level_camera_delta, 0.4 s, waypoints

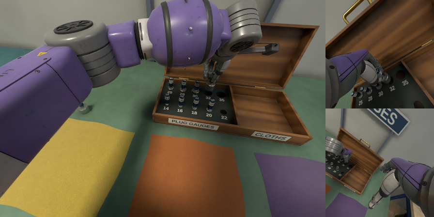R 390 -16 149, 0 100 0, 15 0 99, 96, tips 15 -12 123, 21 106 124, 4 106 125, -13 107 122. L 181 284 396, 1 100 3, -15 3 -99, 7, tips 15 -35 124, 20 -58 126, 4 -56 125, -13 -52 122. Base. Head 9 49. Camera 387, 0 75 66, 100 0 0

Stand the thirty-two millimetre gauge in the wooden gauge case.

R500500500 L500512500500500500493t502483494i499514495m501505498r500501500
